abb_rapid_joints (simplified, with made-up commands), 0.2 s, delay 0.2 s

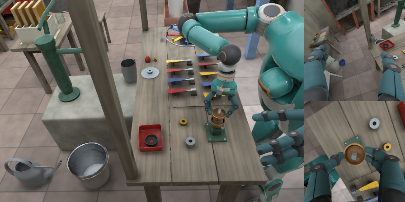R joints 92 47 -65 130 80 -85 142, 352 -18 953, 15 20 -97, 76 -65 -2, 48, tips 0 -33 145, 12 32 146, -12 32 146. L joints 40 86 26 125 -93 75 -87, 462 300 1268, 84 -33 -42, -50 -77 -39, 126, tips 0 75 145, 12 -74 147, -12 -74 147. Torso joints 458. Camera 715 518 1657, -13 -69 -71, -96 27 -9
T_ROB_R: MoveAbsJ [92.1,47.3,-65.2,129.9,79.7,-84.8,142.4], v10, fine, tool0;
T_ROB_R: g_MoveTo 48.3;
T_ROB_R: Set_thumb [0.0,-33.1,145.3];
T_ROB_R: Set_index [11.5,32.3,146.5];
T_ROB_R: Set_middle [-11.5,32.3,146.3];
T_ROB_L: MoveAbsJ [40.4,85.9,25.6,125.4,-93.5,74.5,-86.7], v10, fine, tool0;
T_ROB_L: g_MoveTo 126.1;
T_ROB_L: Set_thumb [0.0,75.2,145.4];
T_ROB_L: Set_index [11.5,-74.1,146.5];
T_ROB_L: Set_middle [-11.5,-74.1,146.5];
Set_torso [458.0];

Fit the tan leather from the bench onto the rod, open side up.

T_ROB_R: MoveAbsJ [91.9,47.3,-66.9,129.9,78.3,-83.5,142.6], v40, fine, tool0;
T_ROB_R: g_MoveTo 33.5;
T_ROB_R: Set_thumb [0.0,-28.1,143.9];
T_ROB_R: Set_index [11.5,28.4,145.8];
T_ROB_R: Set_middle [-11.5,28.5,145.6];
T_ROB_L: MoveAbsJ [40.5,85.9,25.7,125.3,-93.4,74.6,-86.7], v10, fine, tool0;
